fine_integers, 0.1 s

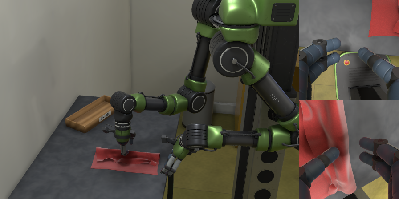R 410 -27 58, -8 -48 -88, -15 -86 48, 28, tips 0 -23 145, 12 23 147, -12 22 146. L 257 134 73, 47 -7 -88, -15 -99 0, 24, tips 0 21 146, 12 -20 147, -12 -20 147. Base. Camera 318 1365 1025, 0 -88 -47, -100 0 0
41044,-2685,5782,26283,-2232,-612,2782,0,-2274,14542,1151,2255,14664,-1152,2181,14644,25703,13364,7336,30033,-2219,7524,2414,0,2134,14553,1152,-1994,14674,-1151,-1986,14667,0,0,0

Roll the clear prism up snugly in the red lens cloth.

41188,-2445,3746,26185,-2590,-630,2079,0,-1774,14542,1152,1755,14664,-1151,1681,14644,25654,13400,7329,30028,-2231,7529,2459,0,2175,14530,1152,-2092,14669,-1152,-2057,14666,14,3,2
